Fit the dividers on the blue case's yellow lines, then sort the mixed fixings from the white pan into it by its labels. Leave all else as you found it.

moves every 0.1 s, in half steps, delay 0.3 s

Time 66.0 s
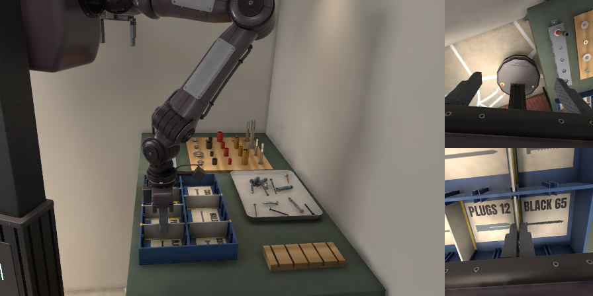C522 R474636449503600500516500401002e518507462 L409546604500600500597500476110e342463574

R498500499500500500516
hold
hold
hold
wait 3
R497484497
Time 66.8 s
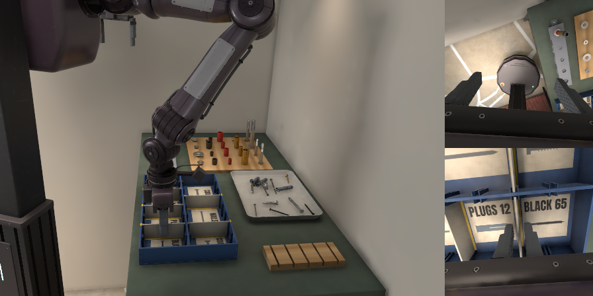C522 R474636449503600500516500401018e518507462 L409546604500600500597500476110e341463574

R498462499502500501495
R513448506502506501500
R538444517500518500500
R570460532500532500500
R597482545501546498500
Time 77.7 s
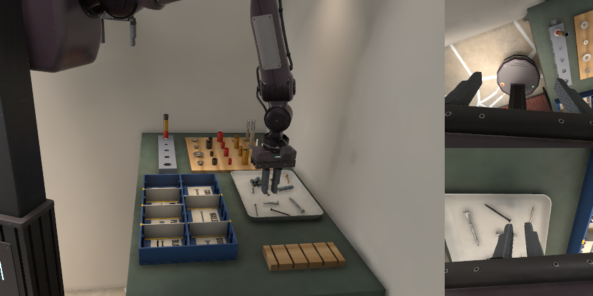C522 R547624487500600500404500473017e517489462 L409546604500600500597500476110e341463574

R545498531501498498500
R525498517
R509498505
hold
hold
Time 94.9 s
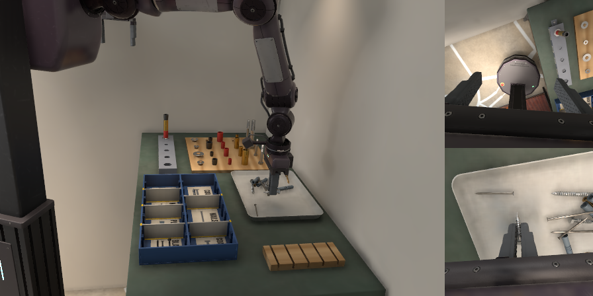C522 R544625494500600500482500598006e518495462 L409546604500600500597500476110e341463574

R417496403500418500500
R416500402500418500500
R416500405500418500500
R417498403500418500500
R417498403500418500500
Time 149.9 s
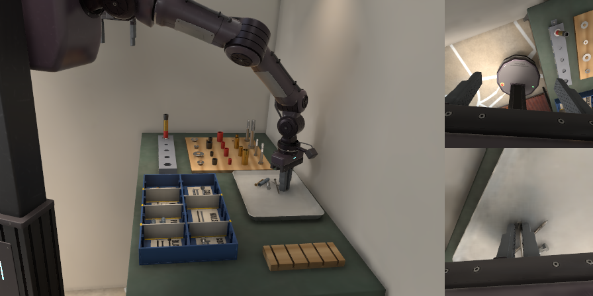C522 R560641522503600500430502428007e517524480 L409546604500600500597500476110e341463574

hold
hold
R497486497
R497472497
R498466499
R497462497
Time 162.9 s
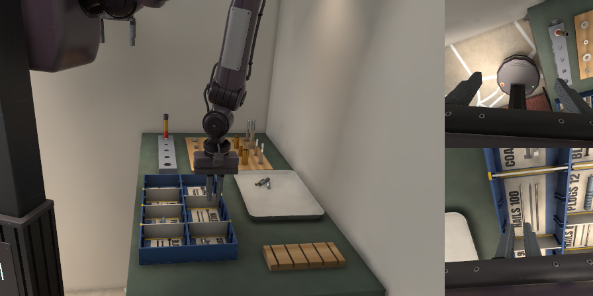C522 R507625477500600500401500487014e514482458 L408546604500600500597500476110e341463574

R580500591500514500500
R577498591500514500500
R575496590500514500500
R572498584501512498500
R566498576500512497500
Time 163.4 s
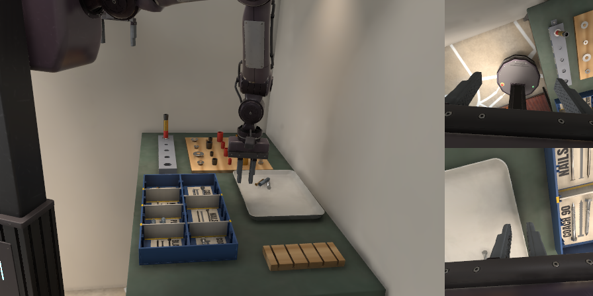C522 R530624503499600500400499500022e517492461 L409546604500600500597500476110e341463574

R552498559498510499500
R537498540500506500500
R520498523501504498500
R506498508
hold
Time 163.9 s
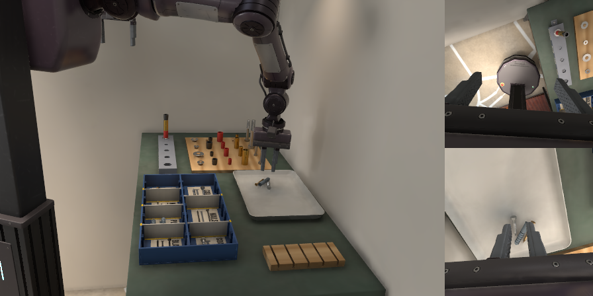C522 R546624522499600500401499510022e519507470 L409546604500600500597500476110e341463574

hold
hold
R497516495
R498536490
R496548489
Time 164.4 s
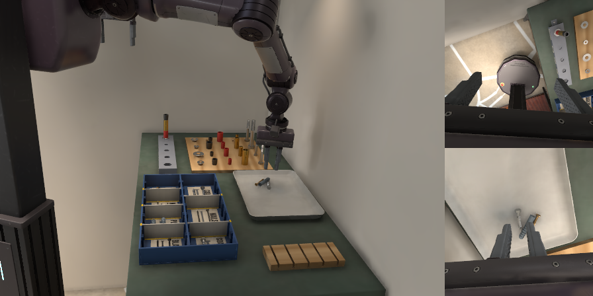C522 R548624523500600500401500511022e519508471 L409546604500600500597500476110e341463574

R496554489
R497548492
R497534497
R497522497
R497514497
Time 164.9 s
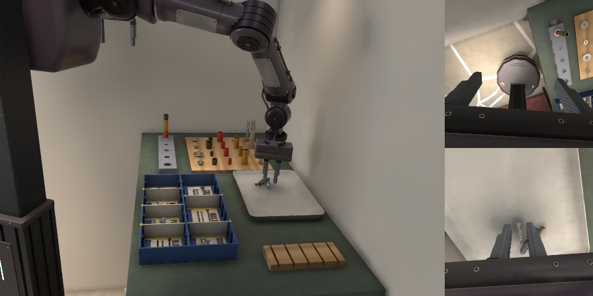C522 R548637521499600500401499511022e519516474 L409546604500600500597500476110e341463574

R497506497
hold
hold
R498498499500500500478
hold
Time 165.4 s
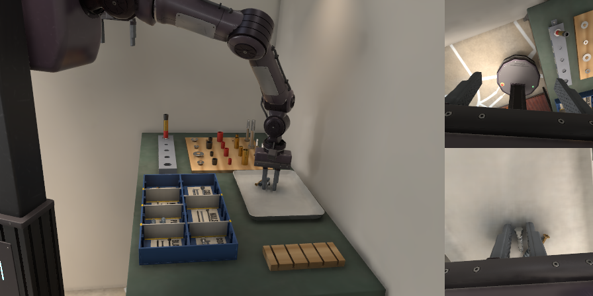C522 R547641521500600500401500511022e518519475 L409546604500600500597500476110e341463574

R496496499
hold
hold
hold
hold
hold
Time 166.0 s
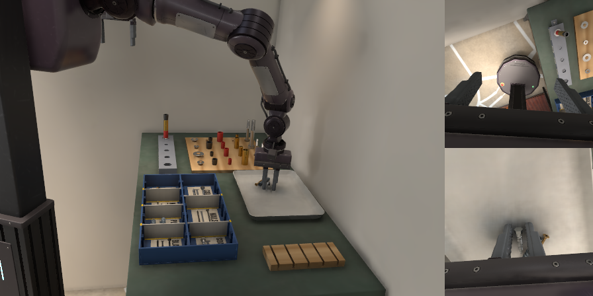C522 R547641521499600500401499511013e518519475 L409546604500600500597500476110e341463574

R498486499
R498474499
R498466499
R497462497
R497452497
R498446499
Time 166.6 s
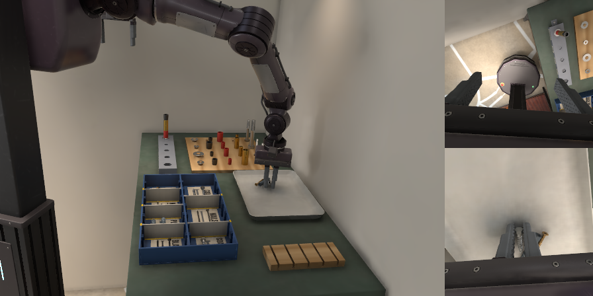C522 R547638521499600500401499511012e519516474 L409546604500600500597500476110e341463574

R498452499
R497464497
R498478499
R497492500
hold
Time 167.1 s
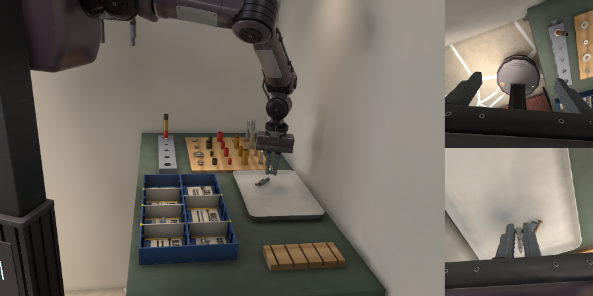C522 R547625521500600500401500511012e519508470 L409546604500600500597500476110e341463574

R497498497
R495498493
R487498475500498500500
R476496455500496500500
R463496427500492500500
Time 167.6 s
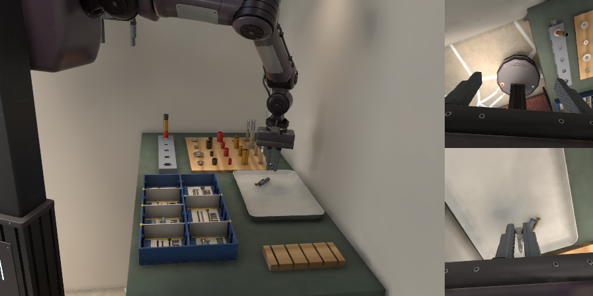C522 R547624520499600500401499511012e519507469 L409546604500600500597500476110e341463574

R453496405500490500500
R446496392501490498500e488436468
R441498385501490498500e484438467
R440498384502490501500
R440498381500488503500
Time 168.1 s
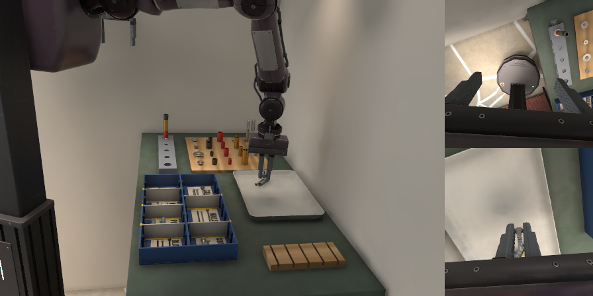C522 R537624500500600499400500504012e517492461 L409546604500600500597500476110e341463574

R441496382500488500500
R441496382500490500500
R441498382500490500500
R441498382500488500500
R443500386500488500500
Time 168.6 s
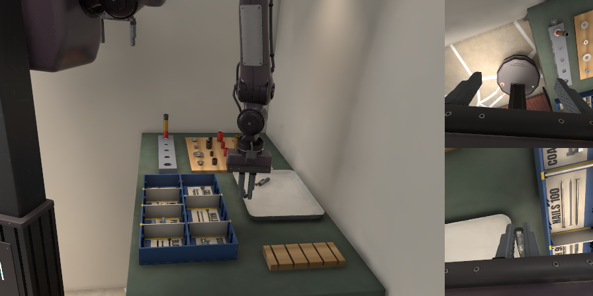C522 R520623464499600500400499492012e513479458 L409546604500600500597500476110e341463574

R448506399500490500500
R466532433
R482556469500498500500
R492562491
R497554497
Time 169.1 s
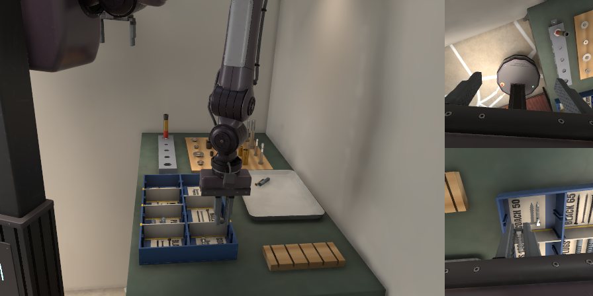C522 R507627439499600500401499484012e515485459 L409546604500600500597500476110e341463574

R499540502501500498500
R497526500
R497512497
hold
hold
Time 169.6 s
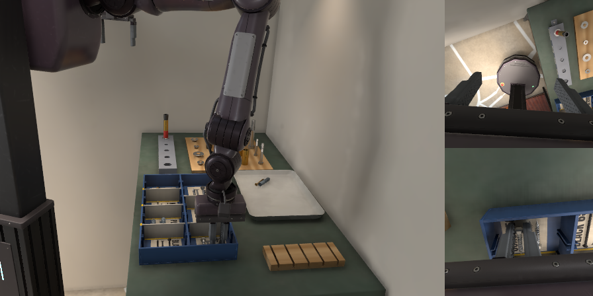C522 R507640439500600500401500484012e518499461 L409546604500600500597500476110e341463574

hold
R498500499500500500510
R498500499500500500505
hold
hold
hold
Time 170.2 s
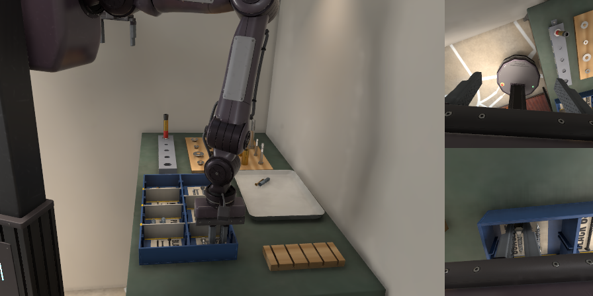C522 R507641438500600500401500484012e518500461 L409546604500600500597500476110e341463574

hold
R498494499
R498474499
R497450500500500500504
R502428507500502500500
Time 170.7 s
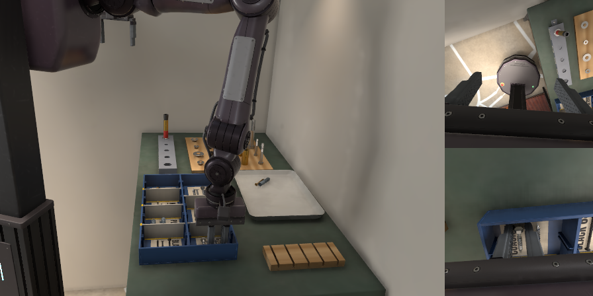C522 R507640438499600500401499484017e518500461 L409546604500600500597500476110e341463574

R509422524500506500500e479406484
R524448561500514500500e478426483
R541480602500522500500
R549496620500528500500
R552500623500528500500
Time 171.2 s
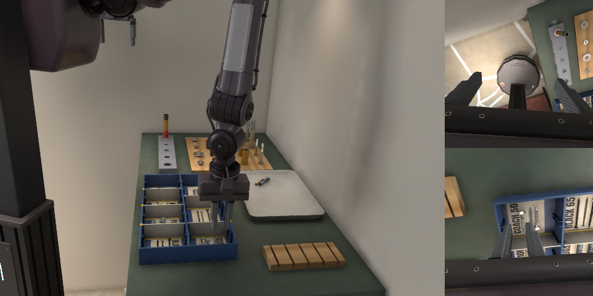C522 R511624448500600500400500492021e514480458 L408546604500600500597500476110e341463574

R552500623500528500500
R549498620500528500500
R548498619500528500500
R549498620500528500500
R551500621500528500500
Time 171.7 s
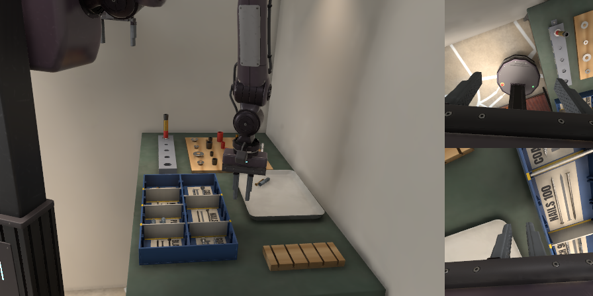C522 R525624479499600500401499516021e514482457 L409546604500600500597500476110e341463574

R549500620500528500500
R549500620498528499500
R549498617500528497500
R544498608501524498500
R537498594500522500500
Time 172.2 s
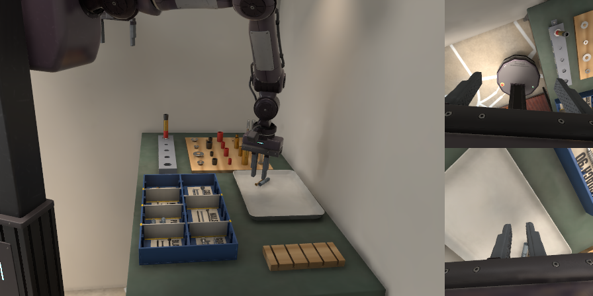C522 R539624514499600500409499542021e519501465 L409546604500600500597500476110e341463574

R526498571498516499500
R517498547498510499500
R509496524501506498500
hold
hold
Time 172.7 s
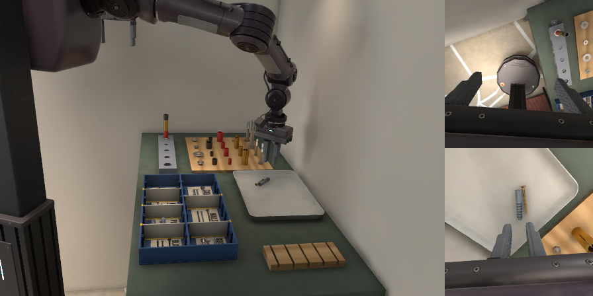C522 R549624537499600499419500558021e519517481 L409546604500600500597500476110e341463574

hold
R497516495
R494536492500502500500e495518517
R492550491e494522522
R494552492
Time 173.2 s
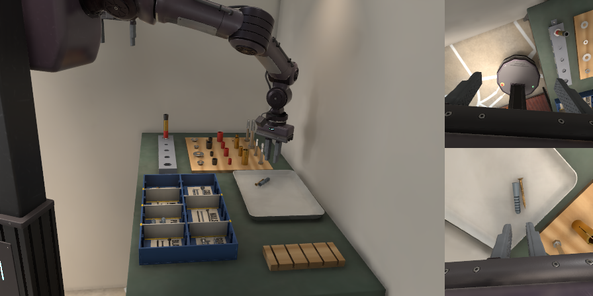C522 R550625538500600500419500559021e518518481 L409546604500600500597500476110e341463574

R495546490
R497534495
R497522497
R497514497500502500500
R497506497
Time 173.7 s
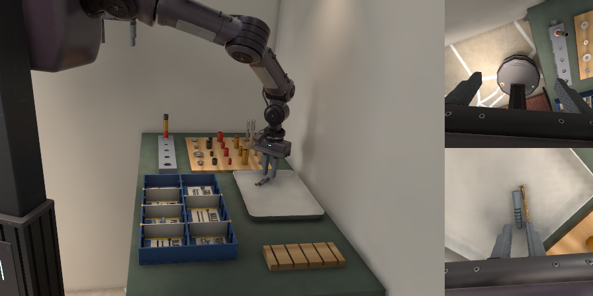C522 R549639536499600500420499560021e517524485 L409546604500600500597500476110e341463574

R496506499500500500479
hold
hold
hold
R497506497500500497500
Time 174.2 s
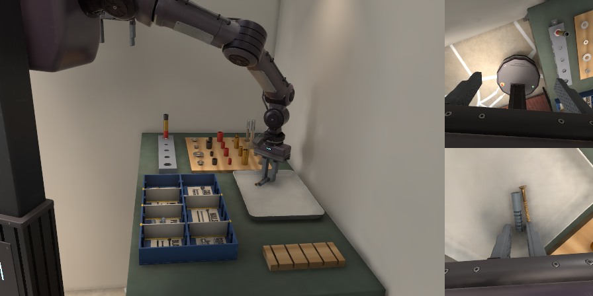C522 R549640536499600500420499560021e516525486 L408546604500600500597500476110e341463574

hold
hold
hold
hold
hold
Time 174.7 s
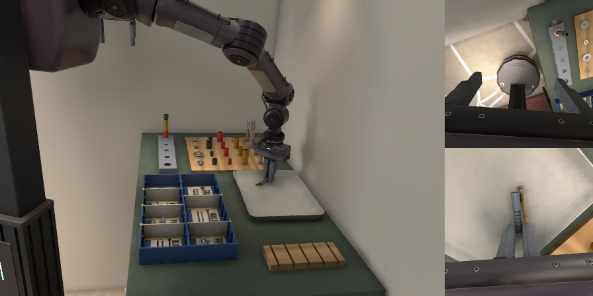C522 R549640536499600500420500560010e516525486 L409546604500600500597500476110e341463574

R497494497
R497480497
R497468497
R497460497
R494452498
R497446497
R498452499
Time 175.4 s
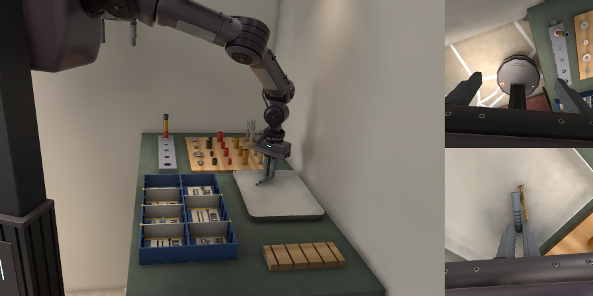C522 R549636536500600500420500560010e518522483 L409546604500600500597500476110e341463573

R498462499
R497478500
hold
R497498497
hold
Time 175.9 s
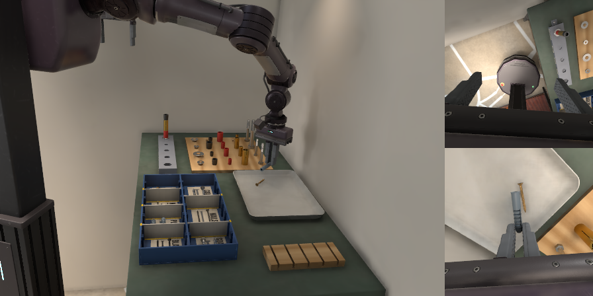C522 R549624536500600500420500560010e519516479 L409546604500600500597500476110e341463573

hold
hold
R482498481500494500500
R464498466500488500500
R445498447500484500500
R430496431500478500500
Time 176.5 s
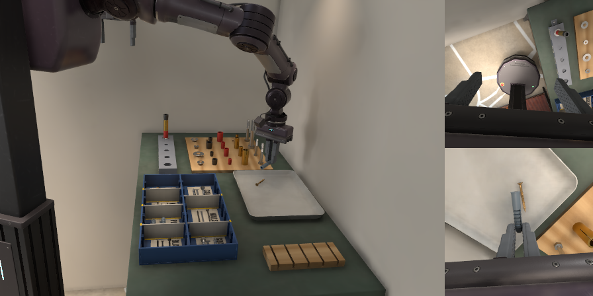C522 R547624535500600500419500559010e519515478 L409546604500600500597500476110e341463574

R417496419502474501500
R411496414502472501500
R409496412500472500500
R408498411500470500500
R409498412500470500500
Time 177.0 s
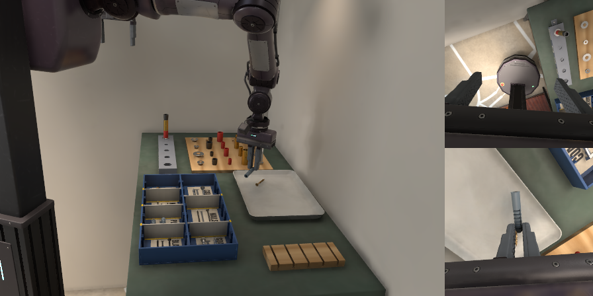C522 R528624516500600500408500540010e519499465 L409546604500600500597500476110e341463574

R409496412500472500500
R409496412502472501500e489468485
R409498410502472501500
R410498411500470500500
R409498412499470502500
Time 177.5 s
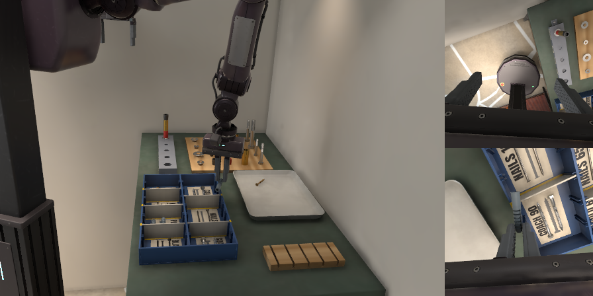C522 R503623492500600500401500513010e516486459 L409546604500600500597500476110e341463574

R414502416500472500500
R423510424500476500500
R450532451500484500500
R477554480
R492558493
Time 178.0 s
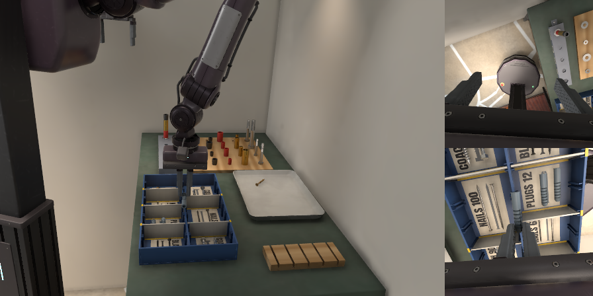C522 R480624468500600500401500487010e516487461 L409546604500600500597500476110e341463574

R497550497
R497536500
R497524500
R498512499
hold
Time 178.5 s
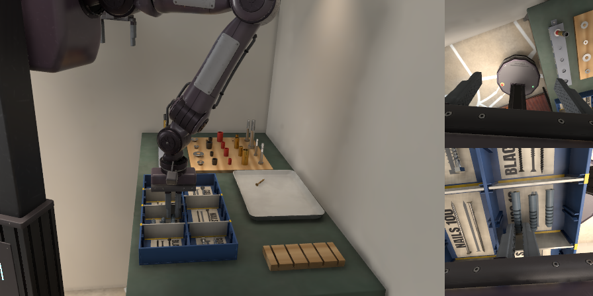C522 R477638466499600500401499484010e518503463 L409546604500600500597500476110e341463574

hold
hold
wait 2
R498500499
hold
hold
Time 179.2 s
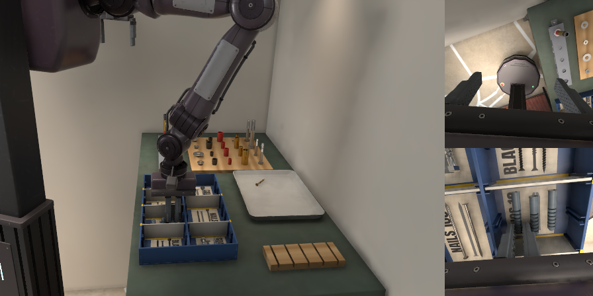C522 R477639466499600499401499484010e518504463 L409546604500600500597500476110e341463574

R498500499500498500510
R498500499500498500505
R500500497501500498500
hold
R497500497
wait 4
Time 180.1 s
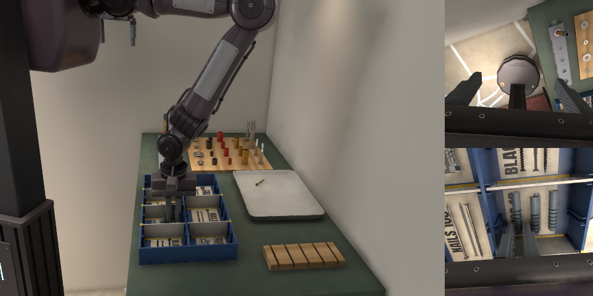C522 R477640466500600500401500484010e518504463 L409546604500600500597500476110e341463574

hold
R498486499
R498462499
R503440505500502500500
R512426513500504500500
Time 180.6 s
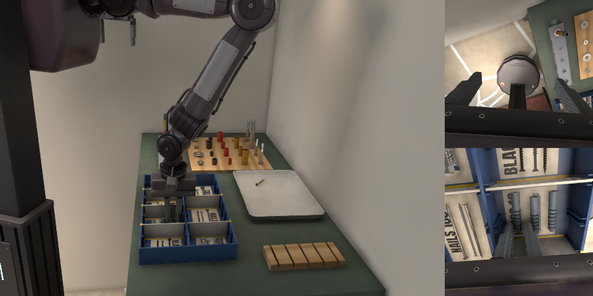C522 R477639466500600500401500484015e518504463 L409546604500600500597500476110e341463574

R533438535500510500500
R563470568502520501500
R585492588500526500500
R594498593500528500500
R591500593500530500500
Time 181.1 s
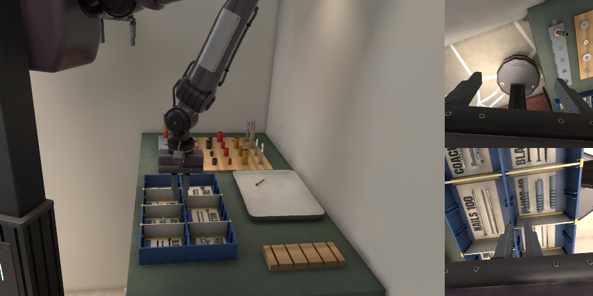C522 R488624477500600500400500495015e516485460 L408546604500600500597500476110e341463574

R590500592500530500500
R588498593500528500500
R588498593500528500500
R588498591498528499500
R588500591498528499500
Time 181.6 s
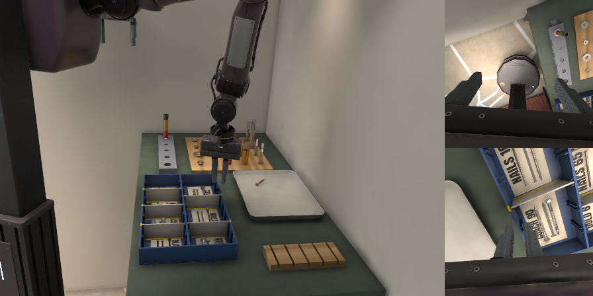C522 R512624501499600500402499520015e517490461 L409546604500600500597500476110e341463574

R584500589501526498500
R576498580501524498500
R562498562498520499500
R543498545498514499500
R523498525501508498500e501520533
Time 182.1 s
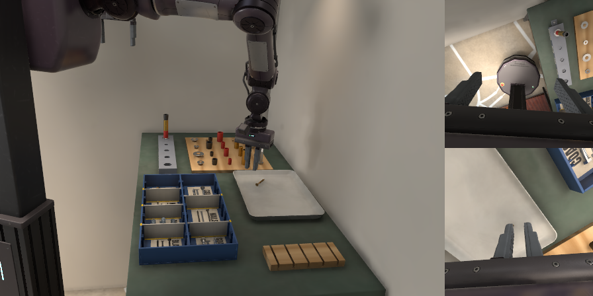C522 R536624526499600500411499545015e519507470 L409546604500600500597500476110e341463573

R508496507e501506517
R500496500
hold
hold
R497516495
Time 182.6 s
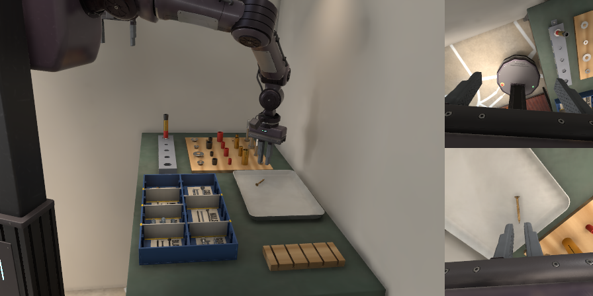C522 R543624533499600500414499551015e519512475 L409546604500600500597500476110e341463574

R494536492
R492550491
R494554489
R494546492
R495536496
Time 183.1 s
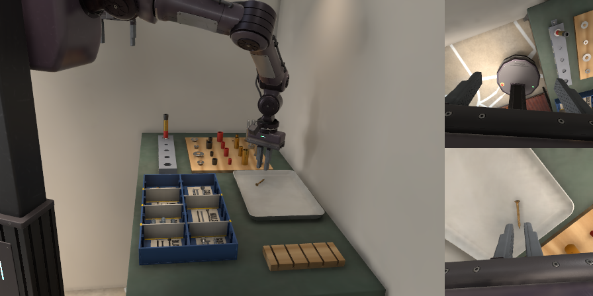C522 R542631531499600500414499551015e519516477 L409546604500600500597500476110e341463574

R497524497
R497514497
R497506497
hold
hold
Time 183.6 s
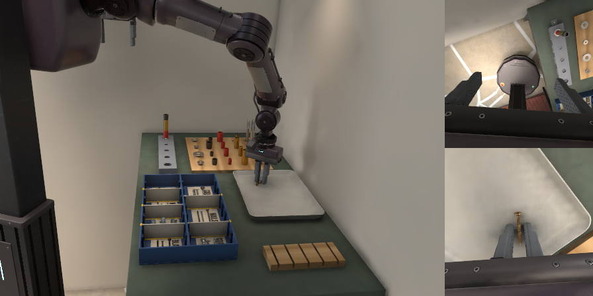C522 R541641531499600500414499551015e518521480 L409546604500600500597500476110e341463574

R498500499500502500485
hold
hold
hold
hold
hold
